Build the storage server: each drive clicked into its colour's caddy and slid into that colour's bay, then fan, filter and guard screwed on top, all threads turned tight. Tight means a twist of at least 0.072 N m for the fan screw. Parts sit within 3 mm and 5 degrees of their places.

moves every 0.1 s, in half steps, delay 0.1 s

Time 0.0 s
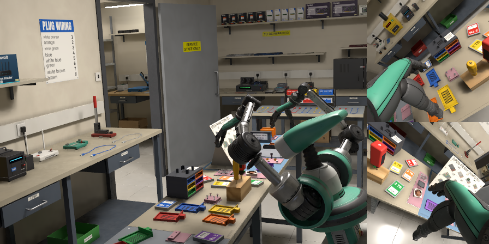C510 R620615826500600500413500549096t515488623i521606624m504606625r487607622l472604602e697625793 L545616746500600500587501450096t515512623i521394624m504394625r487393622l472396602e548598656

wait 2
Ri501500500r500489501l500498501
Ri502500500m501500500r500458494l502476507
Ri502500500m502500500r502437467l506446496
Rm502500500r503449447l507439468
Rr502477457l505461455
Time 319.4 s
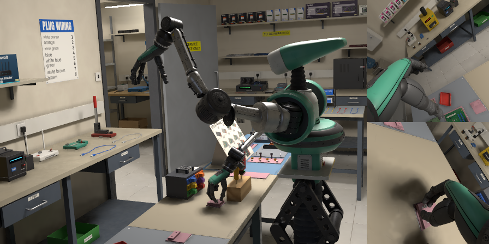C510 R528680750500600501404500474010t515535624i524560625m506559625r491540566l479539559e607600814 L465534669500600500592500461096t515512623i521394624m504394625r487393622l472396602e519553622

Rt500504500i500496500m500495500
Rt500504500i500496500m500495500
Rt500504500i500496500m500495500
Rt499500500m500495500
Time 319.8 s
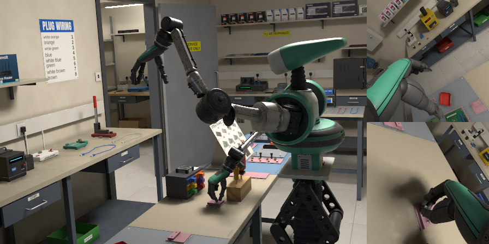C510 R528680750500600500404500474002t515538625i524556625m506554625r491540566l479539559e607600814 L465534669500600500592500461096t515512623i521394624m504394625r487393622l472396602e519553622

Rt500503498i499499499m500500499r499500499
Rr499500498l500500499
Rt500506499i499498500m500500499l500500498
Rm500498500r500500498
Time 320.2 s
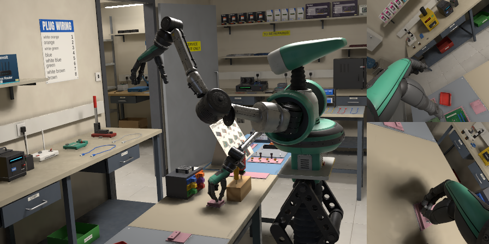C510 R528680750500600500404500474002t515539624i524557625m506554625r490540564l479539558e607600814 L465534669500600500592500461096t515512623i521394624m504394625r487393622l472396602e519553622

hold
hold
R501494502
R500486502
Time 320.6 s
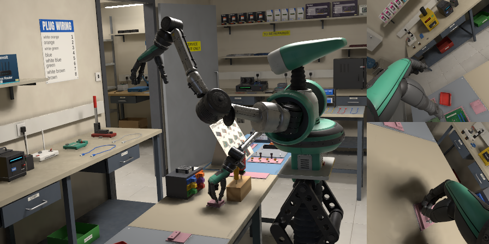C510 R529679750500600500404500474000t515539625i524556626m507553626r490540563l479539557e607600814 L465534669500600500592500461096t515512623i521394624m504394625r487393622l472396602e519553622

R500470502
R497452505
R490432518500502500500
R485418529500506500500
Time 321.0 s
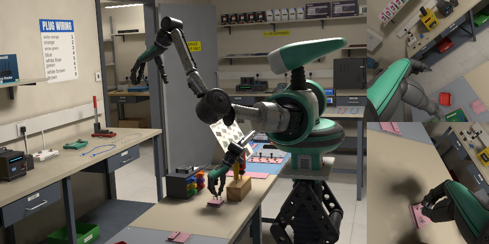C510 R527670751500600500403500474000t515539625i524556626m507553626r490540563l479539557e608596816 L465534669500600500592500461096t515512623i521394624m504394625r487393622l472396602e519553622

R480402541500508500500
R477390546500508500500e514442520
R472386551500508500500e512440517
R471388555500508500500
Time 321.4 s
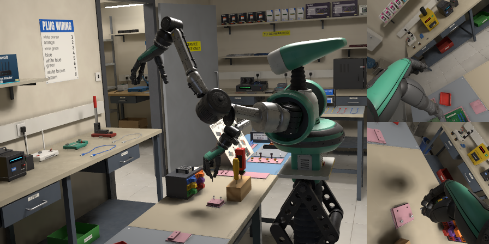C510 R523648761499600501402500480000t515539625i524556626m507553626r490540563l479539557e611585820 L466534669500600500592500461096t515512623i521394624m504394625r487393622l472396602e519553622

R467396562500510500500t502504499r500501499l500500499
R462410573500510500500
R452442590498510500500
R445476604498510500500
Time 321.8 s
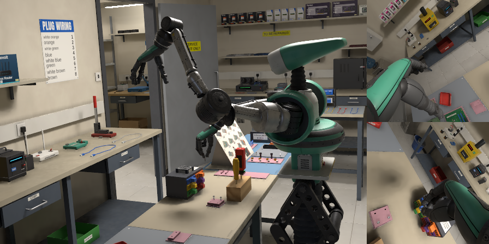C510 R514630776499600500401499487000t516539625i524556626m507553625r490541562l478539556e613578822 L466534669500600500592500461096t515512623i521394624m504394625r487393622l472396602e519553622

R443502612500510500500
R444516610502508500500e479500495
R449530597502508500500
R455538586502508500500
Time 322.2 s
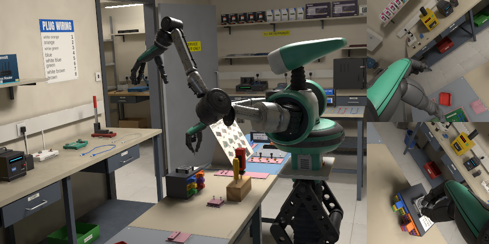C510 R502633799500600500400500493000t516539625i524556626m506553625r490541562l478539556e609578821 L465534670500600500592500461096t515512623i521394624m504394625r487393622l472396602e519553622

R465542570500506500500
R470538557500506500500t499504499m500499500
R477530544
R484522533501502502500
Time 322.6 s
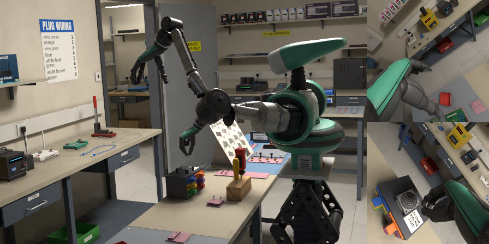C510 R496640811501600500400501497000t515539625i524556626m507553626r490541562l478539556e603581818 L465534669500600500592500461096t515512623i521394624m504394625r487393622l472396602e519553622

R492512517501502502500
R497504505
R500500500
hold
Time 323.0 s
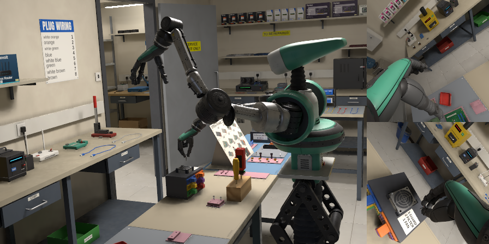C510 R494642814500600500400500498000t515539625i524556626m507553626r490541562l478539556e602582818 L466534669500600500592500461096t515512623i521394624m504394625r487393622l472396602e519553622

R499500498
R490504489
R480508479
R479514477
R482516481
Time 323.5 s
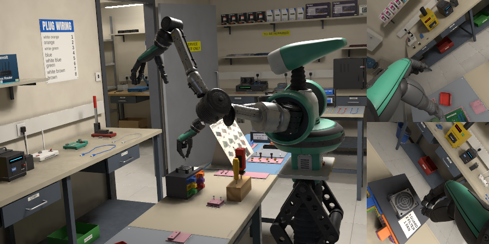C510 R492643811500600500400500498000t515539625i524556626m507553626r490541562l478539556e599583816 L466534670500600500592500461096t515512623i521394624m504394625r487393622l472396602e519553622

R490516489
R497514497
R500508498
hold
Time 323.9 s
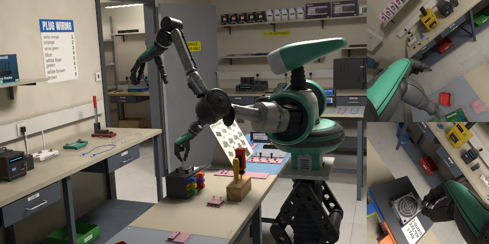C510 R490647809500600500400500498000t515539625i524556626m507553626r490541562l478539556e597585815 L465534669500600500592500461096t515512623i521394624m504394625r487393622l472396602e519553622

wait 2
R500500500
R500502502
R499504504
hold
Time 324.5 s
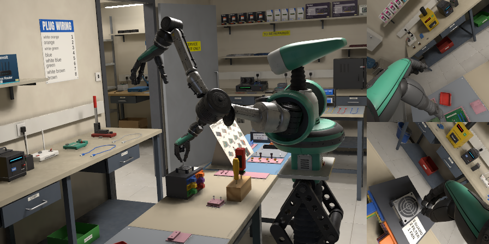C510 R490647809500600500400500498000t515539625i524556626m507553626r490541562l478539556e597585815 L465534669500600500592500461096t515512623i521394624m504394625r487393622l472396602e519553622

R498502501
R498502501
R500504500
Rt501504499
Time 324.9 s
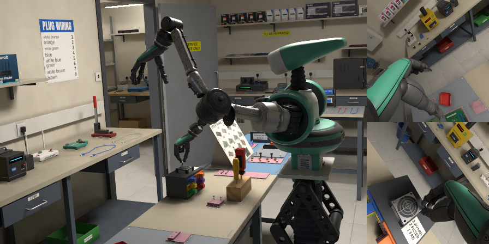C510 R489648809500600500400500498000t515539625i524556626m507553626r490541562l478539556e597585815 L465534669500600500592500461096t515512623i521394624m504394625r487393622l472396602e519553622

R502504500
hold
R500504500
R500504500
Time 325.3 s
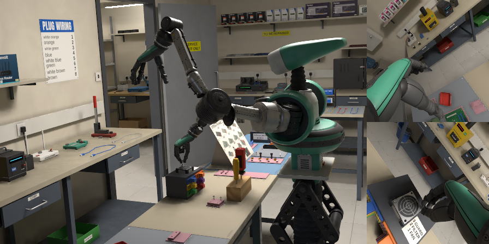C510 R489649809500600500400500498000t515539625i524556626m507553626r490541562l478539556e597585815 L465534669500600500592500461096t515512623i521394624m504394625r487393622l472396602e519553622

R500504498
R500498500
R500498500
hold
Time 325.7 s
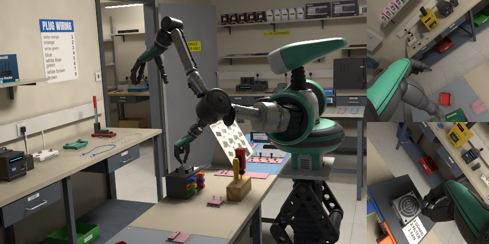C510 R489649809500600500400500498000t515539625i524556626m507553626r490541562l478539556e597586815 L466534669500600500592500461096t515512623i521394624m504394625r487393622l472396602e519553622

hold
hold
hold
R500498498
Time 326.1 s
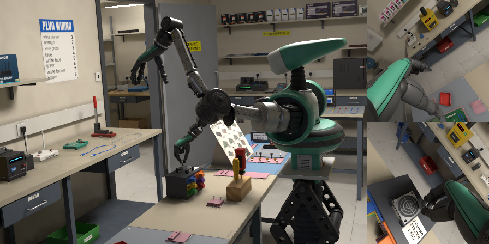C510 R489649809500600500400500498000t515539625i524556626m507553626r490541562l478539556e597586815 L465534669500600500592500461096t515512623i521394624m504394625r487393622l472396602e519553622

R502496500
R502496500500500498500
R501498502
hold
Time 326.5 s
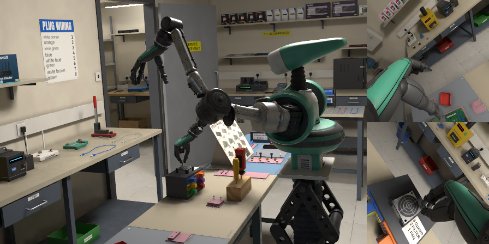C510 R490648809500600500400500498000t515539625i524556626m507553626r490541562l478539556e597585815 L465534669500600500592500461096t515512623i521394624m504394625r487393622l472396602e519553622

hold
hold
hold
R502502500
hold
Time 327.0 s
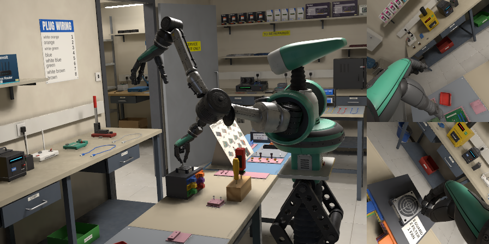C510 R490649810500600500400500498000t515539625i524556626m507553626r490541562l478539556e597585815 L465534669500600500592500461096t515512623i521394624m504394625r487393622l472396602e519553622

R500504500
R500504500
R500506498
R500498500
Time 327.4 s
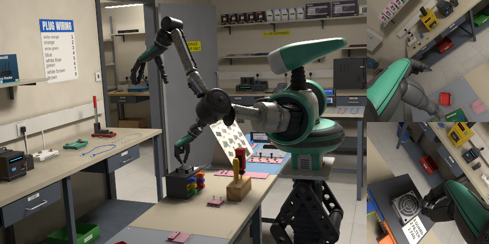C510 R490649809500600500400500498000t515539625i524556626m507553626r490541562l478539556e597586815 L466534669500600500592500461096t515512623i521394624m504394625r487393622l472396602e519553622

hold
Rt500503499i500497499m500498499
Ri500498499
hold
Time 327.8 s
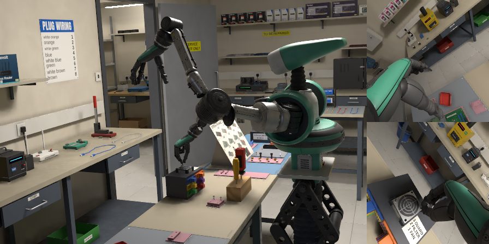C510 R490649810500600500400500498000t516542624i523553625m507551625r490541562l478539556e597586815 L465534669500600500592500461096t515512623i521394624m504394625r487393622l472396602e519553622

hold
R502498499500498502500
R500496498
R499496498498500501500
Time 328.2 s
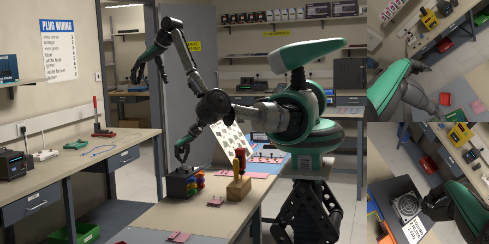C510 R490649809500600500400500497000t516543624i523553625m507551625r490541562l478539556e597586815 L465534669500600500592500461096t515512623i521394624m504394625r487393622l472396602e519553622

R497498497
hold
hold
R500498500
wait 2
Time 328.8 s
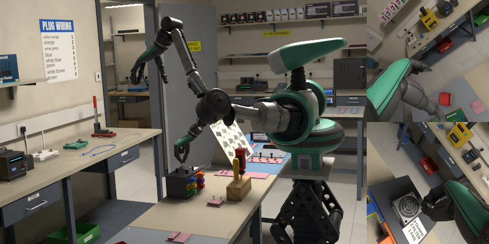C510 R489648809499600499400499497000t516543624i523553625m507551625r490541562l478539556e597586815 L465534669500600500592500461096t515512623i521394624m504394625r487393622l472396602e519553622

R500500500502500500500
R500502500
R500504500
R500504500
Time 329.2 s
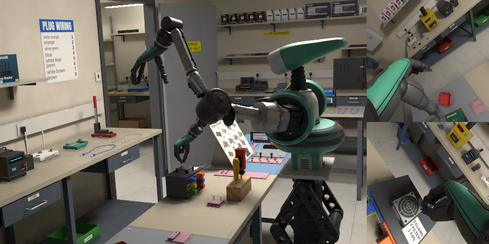C510 R489649809499600500400499497000t516543624i523553625m507551625r490541562l478539556e597586815 L465534669500600500592500461096t515512623i521394624m504394625r487393622l472396602e519553622

R500504500
R500504500
R500506500
R500508500
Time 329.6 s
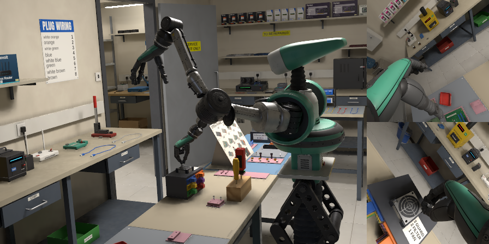C510 R489650809499600500400499497000t516543624i523553625m507551625r490541562l478539556e597586815 L465534669500600500592500461096t515512623i521394624m504394625r487393622l472396602e519553622

R500508498
R500506498
R500504500
hold
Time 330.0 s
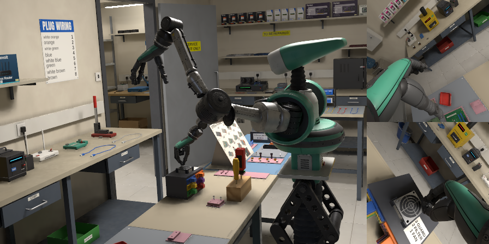C510 R489651809499600500400499497000t516544624i523553625m506550625r490541562l478539556e596587814 L465534669500600500592500461096t515512623i521394624m504394625r487393622l472396602e519553622

hold
hold
R500496500
R500494500
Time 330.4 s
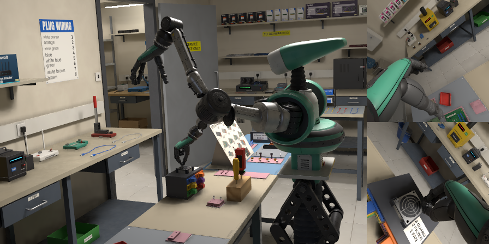C510 R489651809499600500400499497000t516544624i523553625m506550625r490541562l478539556e596587814 L465534669500600500592500461096t515512623i521394624m504394625r487393622l472396602e519553622

R500492500
R500494500
R500492500
R502492500
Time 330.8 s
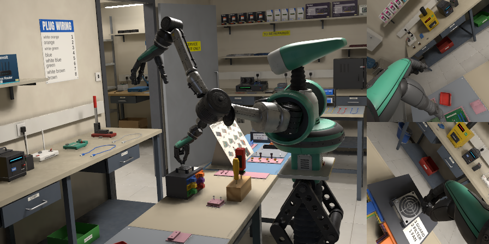C510 R489650809499600500400499497000t516544624i523553625m506550625r490541562l478539556e597587815 L465534669500600500592500461096t515512623i521394624m504394625r487393622l472396602e519553622

hold
hold
hold
Ri500501500
hold
